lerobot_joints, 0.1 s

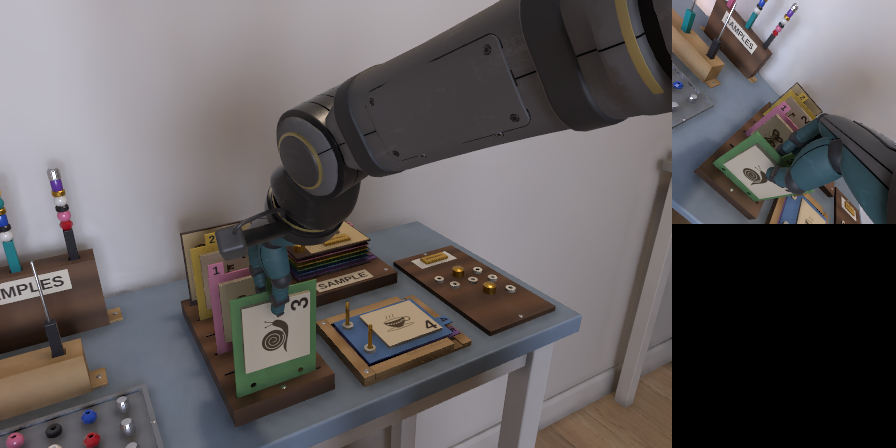R joints 35 -15 46 124 -2 29 21, 447 85 127, 4 0 -100, 100 -9 4, 3, tips 13 30 104, 18 45 105, 3 45 105. Torso joints 425. Base. Camera 48 268 399, 77 -50 -40, -55 -84 -2
{"j1.pos": 35.1, "j2.pos": -14.9, "j3.pos": 46.4, "j4.pos": 124.5, "j5.pos": -2.2, "j6.pos": 28.6, "j7.pos": 20.6, "grip.pos": 3, "thumb_x.pos": 13.0, "thumb_y.pos": 29.9, "thumb_z.pos": 104.1, "index_x.pos": 17.7, "index_y.pos": 45.0, "index_z.pos": 104.8, "middle_x.pos": 3.1, "middle_y.pos": 45.4, "middle_z.pos": 105.4, "t1.pos": 425.3, "forward.pos": 0.0, "left.pos": 0.0, "turn_left.pos": 0.0}

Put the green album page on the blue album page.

{"j1.pos": 33.4, "j2.pos": -14.9, "j3.pos": 40.0, "j4.pos": 120.8, "j5.pos": 2.4, "j6.pos": 34.8, "j7.pos": 16.2, "grip.pos": 1, "thumb_x.pos": 14.1, "thumb_y.pos": 39.0, "thumb_z.pos": 101.3, "index_x.pos": 17.2, "index_y.pos": 38.6, "index_z.pos": 102.2, "middle_x.pos": 3.4, "middle_y.pos": 41.8, "middle_z.pos": 103.9, "t1.pos": 425.3, "forward.pos": 0.0, "left.pos": 0.0, "turn_left.pos": 0.0}
